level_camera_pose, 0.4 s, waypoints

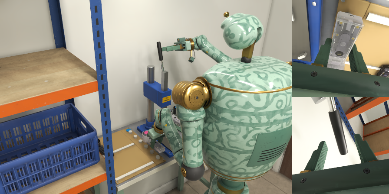R 108 445 1397, -94 7 -35, 32 -28 -91, 55. L 47 872 1122, -15 96 23, -82 1 -57, 34. Base. Camera 930, 0 47 88, 100 0 0
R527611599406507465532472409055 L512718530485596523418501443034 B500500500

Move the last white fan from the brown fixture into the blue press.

L526719540485596524418501443028
